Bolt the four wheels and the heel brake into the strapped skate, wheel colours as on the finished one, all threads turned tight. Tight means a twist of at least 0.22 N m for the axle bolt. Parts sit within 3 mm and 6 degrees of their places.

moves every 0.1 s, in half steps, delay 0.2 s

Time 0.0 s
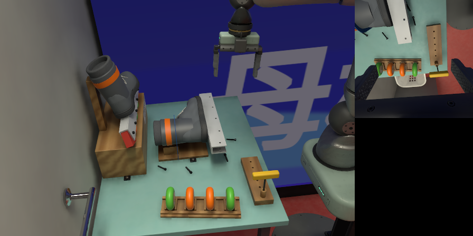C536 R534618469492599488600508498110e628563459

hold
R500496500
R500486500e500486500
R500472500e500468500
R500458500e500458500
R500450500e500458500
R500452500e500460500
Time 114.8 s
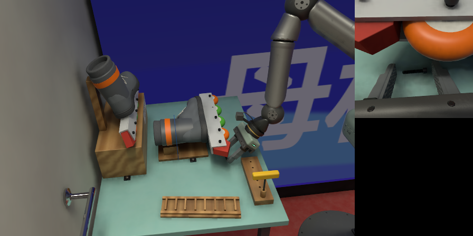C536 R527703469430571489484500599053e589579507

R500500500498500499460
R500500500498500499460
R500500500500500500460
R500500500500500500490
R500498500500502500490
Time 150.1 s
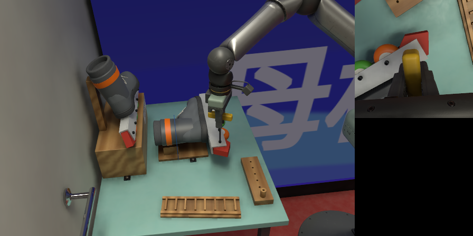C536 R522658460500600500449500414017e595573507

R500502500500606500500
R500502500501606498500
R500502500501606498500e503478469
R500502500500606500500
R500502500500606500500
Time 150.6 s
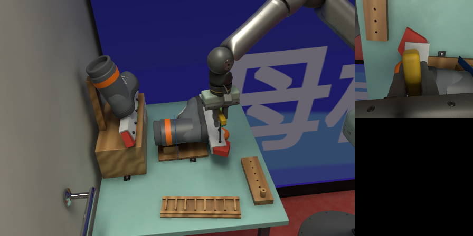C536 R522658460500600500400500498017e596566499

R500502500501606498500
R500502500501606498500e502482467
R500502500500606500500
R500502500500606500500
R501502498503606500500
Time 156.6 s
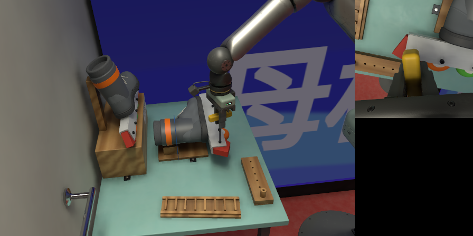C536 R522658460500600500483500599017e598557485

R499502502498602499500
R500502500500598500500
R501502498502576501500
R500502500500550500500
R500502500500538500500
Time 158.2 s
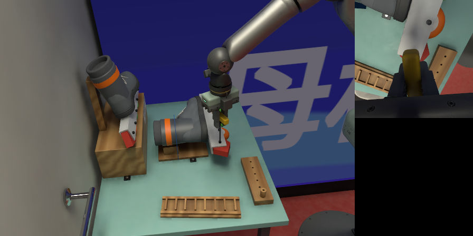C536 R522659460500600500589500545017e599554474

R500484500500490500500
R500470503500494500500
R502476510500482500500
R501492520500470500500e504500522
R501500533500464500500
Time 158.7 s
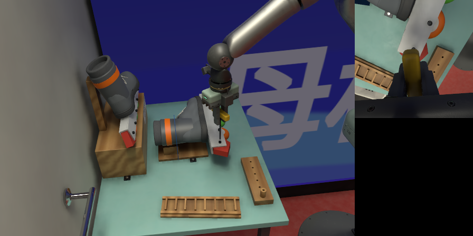C536 R522654461500600500583500555017e600553475

R504502548500464500500
R505502552500464500500
R504502551500464500500
R503502539500464500500
R502502525500460500500
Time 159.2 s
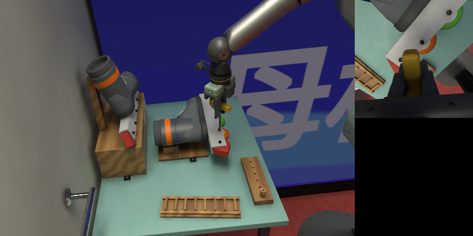C536 R523655473500600500559500580017e602553483

R501502511500438500500
R500500503500414500500e499512531
R499500502500402500500
R499500502500400500500
R500500500500400500500
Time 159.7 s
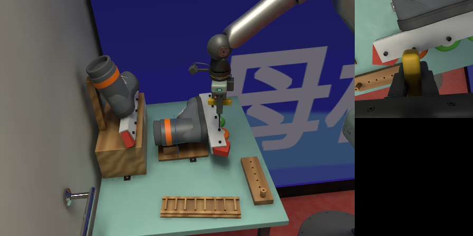C536 R523655477500600500496500600017e603556491

R500500500500400500500
R502500501500400500500e498518536
R500500500500400500500
R500500500500400500500
R498500499500400500500
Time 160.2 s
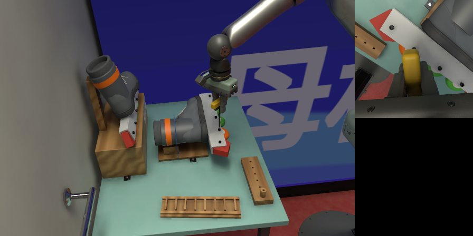C536 R523655477500600500416500554017e603560500

R500500500500400500500e498524536
R500500500500400500500
R500500500500400500500
R498500499500400500500
R500500500500400500500e497528531
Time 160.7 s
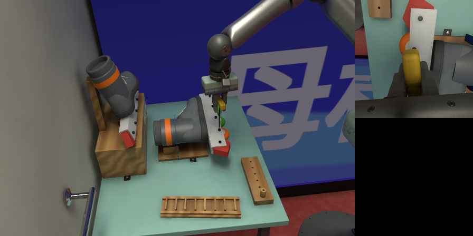C536 R523655477500600500408500461017e602566508

R500502500500406500500
R500506500500428500500
R501510498500454500500
R501514498500478500500
R500512500
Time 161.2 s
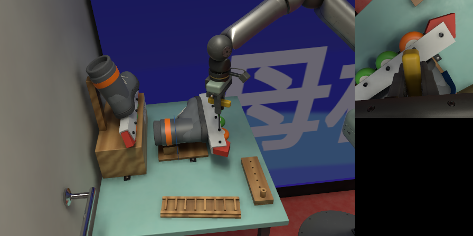C536 R523656477500600500459500409017e601572515

R500508500
R500504503498500499500
hold
hold
R501502498503546500500
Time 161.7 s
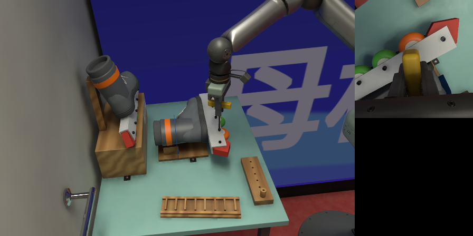C536 R523658477500600499462499408017e601573515

R500502500501592498500e500478476
R500502500501608498500
R502502501500608500500
R503502500502608501500e503474469
R500502500501608498500
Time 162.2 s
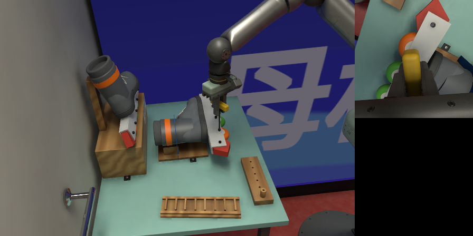C536 R523658477500600500409500460017e601567509

R500502500500608497500
R500502500501608498500
R502502501500608500500
R502502501500608500500e501482469
R500502500501608498500
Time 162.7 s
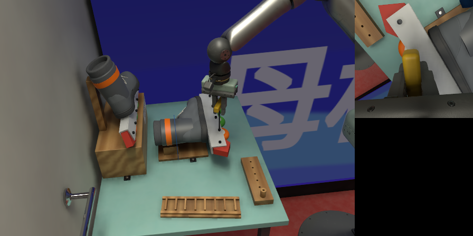C536 R523658477500600499419500558017e602560499

R500502500501608498500
R500502500501608498500
R500502500501608498500e498488469
R500502500501608498500
R502502501500606500500
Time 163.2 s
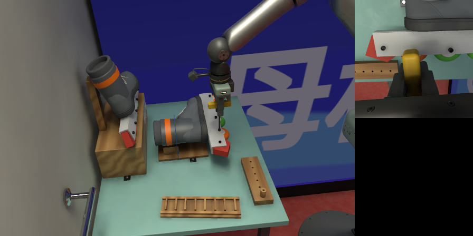C536 R523658477500600500509500600017e601556490

R502502501500606500500
R500502500501608498500
R500502500501608498500e495496472
R500502500501608498500
R500502500501608498500
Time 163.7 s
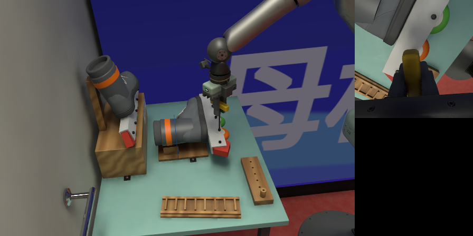C536 R523658477500600500590500543017e601554481

R500502500501608498500
R501502498503608500500
R502502501500608500500e498498475
R502502501500606500500
R500502500501600498500
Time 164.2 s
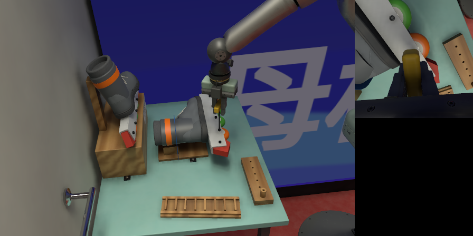C536 R523658477500600500582500443017e600552473

R500502500501562498500
R500502500501520498500
hold
hold
R502494501500492500500
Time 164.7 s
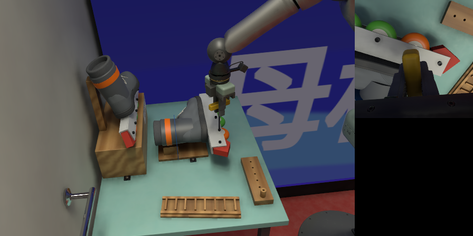C536 R523658477500600500547500412017e600553468

R502488501500478500500
R502488501500446500500
R498496499500414500500e502500528
R500500500500400500500
R500500500498398499500
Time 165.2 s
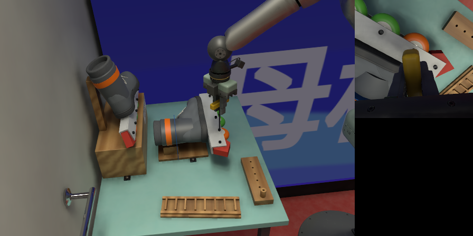C536 R523656477500600500578500437017e601552472

R498498499498398499500
R500500500500400500500
R500500500500400500500
R500500500500398500500e503506534
R500500500500398500500
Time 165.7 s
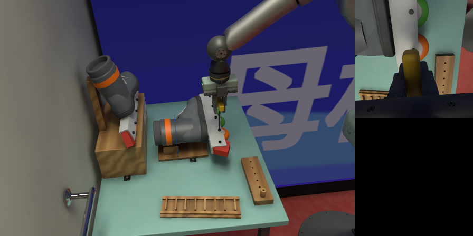C536 R523656477500600500596500529017e601553479

R502500501500398500500
R501500498500398500500
R500500500500398500500
R499500502498398499500e501512535
R500500500500398500500
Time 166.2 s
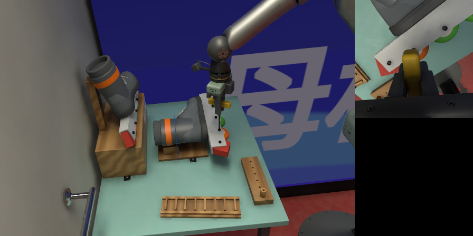C536 R523656477500600500529500596017e602555487

R500500500500400500500
R503500500500400500500e500516534
R500500503500398500500
R500500500500398500500
R498500499500398500500
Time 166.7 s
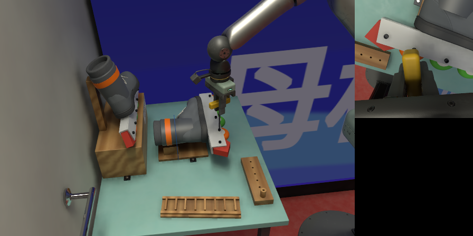C536 R523656477500600500437500578017e602558497

R500502500500398500500e497522537
R500500500500398500500
R500500500500398500500
R500500500500400500500
R500500500500400500500
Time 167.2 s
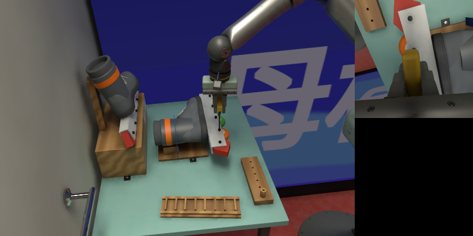C536 R523656477500600500400500490017e602564506

R500500500500398500500e497530534
R500500500500402500500
R500502500500426500500
R500504500500454500500
R498508499500478500500
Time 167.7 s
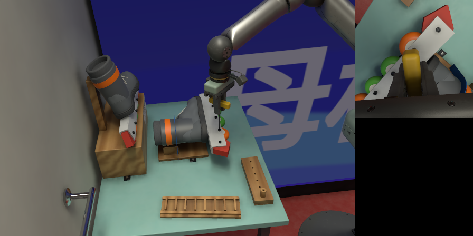C536 R523656477500600500445500417017e601570513

R500512500
hold
R500502500
hold
hold
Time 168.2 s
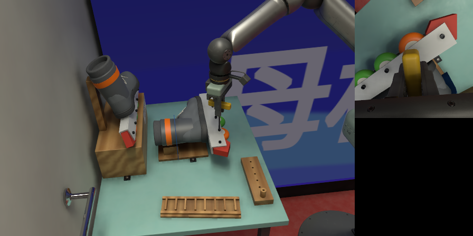C536 R523658477500600500453500412017e601572514

R500502500500544500500
R500502500500590500500e500480479
R500502500500606500500
R500502500500606500500
R500502500500606500500
R500502500500606500500
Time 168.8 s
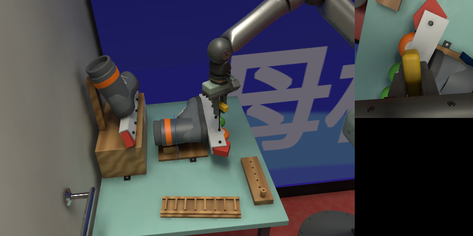C536 R523658477500600500406500467017e601566508

R500502500500606500500e499482470
R498502499501606498500
R500502500500606500500
R500502500500606500500
R500502500500606500500
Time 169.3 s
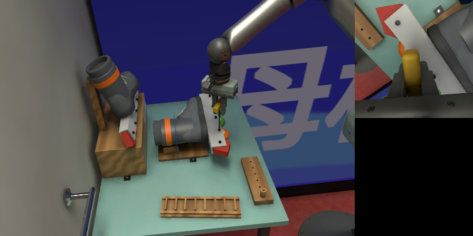C536 R523658477500600500423500563017e602560499

R500502500500606500500e498488469
R500502500500606500500
R500502500500606500500
R498502499501606498500
R498502499501606498500
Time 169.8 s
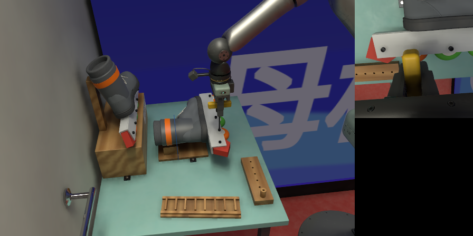C536 R523658477500600500513500599017e602556489

R500502500500606500500e498492475
R501502498502604501500
R500502500500604500500
R500502500500606500500
R500502500500606500500
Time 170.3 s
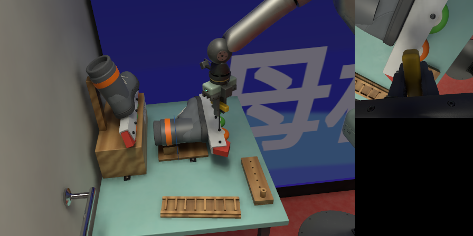C536 R523658477500600500591500541017e601554480

R500502500500606500500
R500502500501606498500e497500476
R500502500501606498500
R500502500500606500500
R500502500500598500500
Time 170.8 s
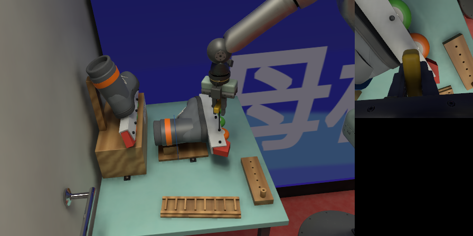C536 R523658477500600500582500443017e600553472

R500502500500560500500
R500502500500520500500
hold
hold
R500494500500492500500
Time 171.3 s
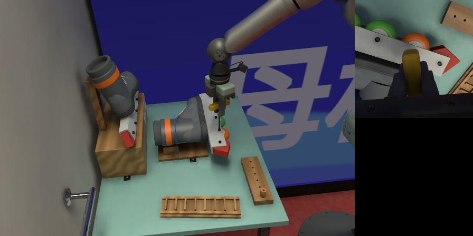C536 R523658477500600500547500412017e600553468

R500488500500478500500
R500490500500444500500
R500496500500414500500
R500498500500400500500e502502531
R501498498500398500500
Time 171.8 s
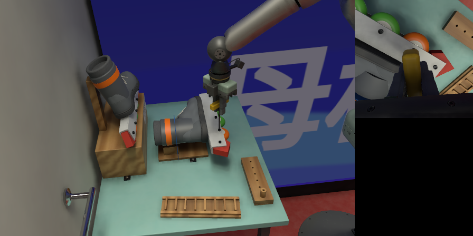C536 R523657477500600500578500437017e601552471

R502500501500398500500
R500500500500398500500
R500500500500400500500
R500500500500400500500e500506534
R500500500500398500500
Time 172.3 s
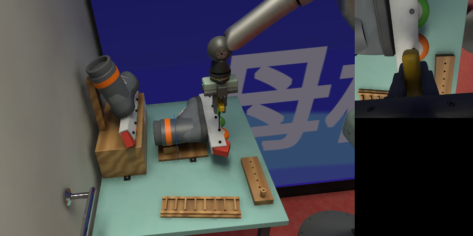C536 R523656477500600500596500530017e602553478

R500500503500398500500
R501500498500398500500
R498500499501398498500
R500500500501398498500e500514534
R500500500500398500500
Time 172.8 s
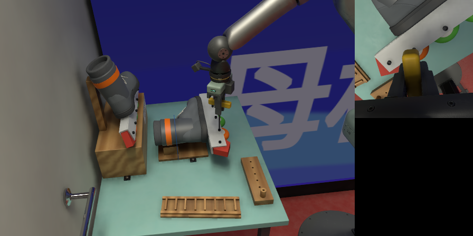C536 R523656477500600500528500596017e602555487

R500500503498400499500
R500502500498400499500
R500500500500398500500
R500500500500398500500e501516535
R500500500500398500500
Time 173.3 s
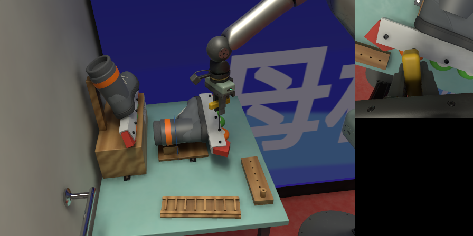C536 R523656477500600500436500577017e602558496

R500500500500398500500
R501500498500398500500
R500500500500398500500e497524537
R499500502500398500500
R500500500500400500500
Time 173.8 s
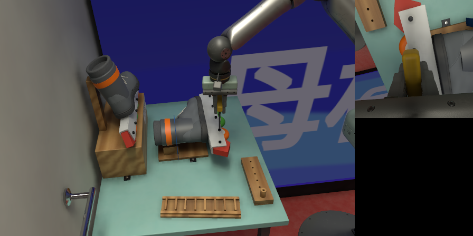C536 R523656477500600500401500490017e602564505

R500500500498400499500
R499500502498402499500
R499502502500426500500e498526524
R498504499500454500500
R500508500500478500500
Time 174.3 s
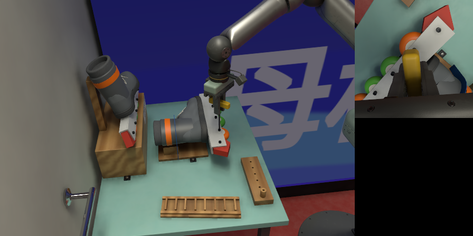C536 R523657477500600500445500417017e601571513

R501512498
R501508498
R500504500500500500500
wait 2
R500502500500544500500
R500502500500590500500
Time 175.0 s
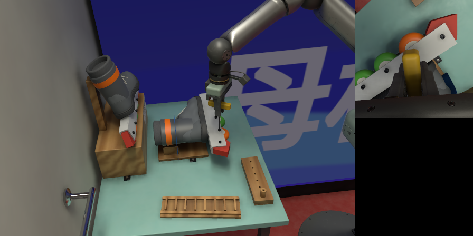C536 R523658477500600500454500411017e601572514

R500502500500606500500
R502502501500608500500e501474472
R502502501500606500500
R500502500501606498500
R501502498501606498500
